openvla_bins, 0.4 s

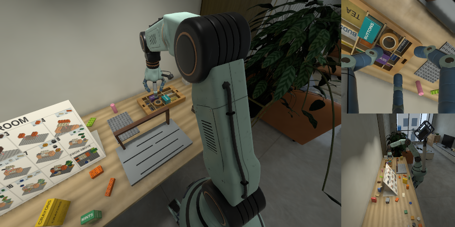R -85 -121 671, -2 67 74, -78 45 -43, 60, tips 0 -37 147, 34 19 147, -33 19 147. Base. Head -36 49. Camera 1529, 0 -66 -75

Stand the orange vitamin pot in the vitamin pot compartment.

84 175 90 129 112 109 92 128 130 127 125 127 127 131 126 127 128 128 128 128 128
